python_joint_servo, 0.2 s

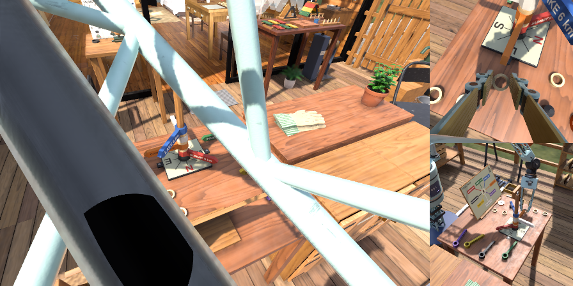R joints -23 60 83 -42 50 -50, 910 184 64, 14 -50 -86, -97 -26 -1, 39. Torso joints 148. Base. Camera 350 144 617, 66 -32 -68, -41 -91 3
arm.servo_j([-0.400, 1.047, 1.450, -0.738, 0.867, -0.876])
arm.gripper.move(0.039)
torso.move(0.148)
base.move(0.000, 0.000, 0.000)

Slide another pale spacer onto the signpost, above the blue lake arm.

arm.servo_j([-0.403, 0.998, 1.478, -0.676, 0.847, -0.957])
arm.gripper.move(0.000)
